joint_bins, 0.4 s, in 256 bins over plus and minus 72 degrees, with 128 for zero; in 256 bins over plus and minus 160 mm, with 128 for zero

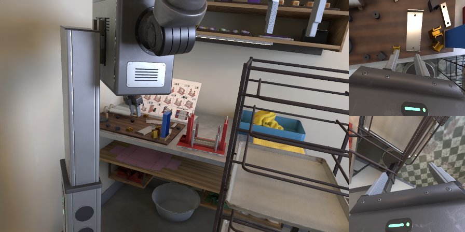R joints 9 140 20 125 -76 56 138, 300 -414 1450, 0 0 -100, 0 -100 0, 110. L joints 59 80 -121 138 -30 -64 -38, 240 440 958, 28 19 -94, 41 -91 -7, 41. Torso joints 928. Base. Camera -225 -862 1423, 46 83 -32, 89 -45 10

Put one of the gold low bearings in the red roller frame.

128 128 128 128 128 128 128 255 86 127 137 121 214 129 64 95 128 128 128 128
